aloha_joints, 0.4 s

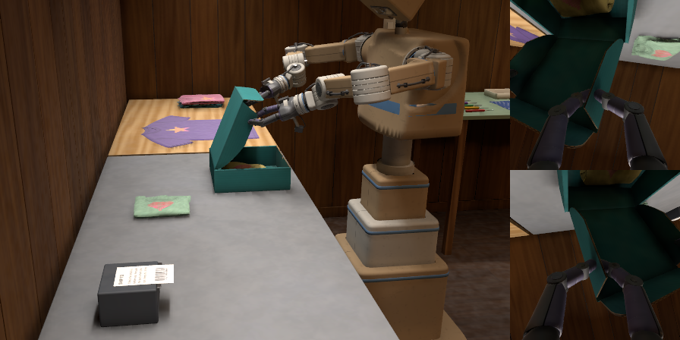R joints 80 41 -87 124 -27 -58 34, 521 -108 225, 85 36 -38, -28 92 26, 0, tips 0 -5 145, 0 10 146. L joints 92 40 -102 124 -21 -58 40, 518 109 225, 85 -37 -38, 28 92 -27, 0, tips 0 6 145, 0 -9 147. Torso joints 461. Base. Camera 746 1788 628, -13 -94 -32, -99 14 0
[1.606, 0.701, -1.788, 2.172, -0.360, -1.006, 0.701, 0.00, 0.000, 0.006, 0.145, 0.000, -0.009, 0.147, 1.398, 0.718, -1.520, 2.159, -0.466, -1.017, 0.586, 0.00, 0.000, -0.005, 0.145, 0.000, 0.010, 0.146, 0.461, 0.000, 0.000, 0.000]

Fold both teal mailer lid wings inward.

[1.584, 0.711, -1.807, 2.186, -0.272, -1.012, 0.616, 0.00, 0.000, -0.004, 0.141, 0.000, 0.011, 0.136, 1.402, 0.730, -1.560, 2.171, -0.399, -1.009, 0.542, 0.00, 0.000, 0.004, 0.142, 0.000, -0.010, 0.135, 0.459, 0.000, 0.000, 0.000]
